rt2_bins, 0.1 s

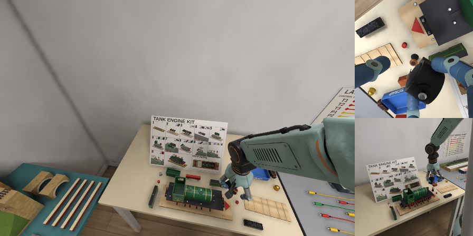R 335 23 155, 4 -16 -99, 87 50 -4, 57, tips 0 -42 146, 31 16 148, -29 15 148. Base. Camera 58 224 716, 77 12 -63, 16 -99 0

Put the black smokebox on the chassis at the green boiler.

0 125 134 131 126 133 158 180 128 128 128 128 128 128 128 128 128 128 128 128
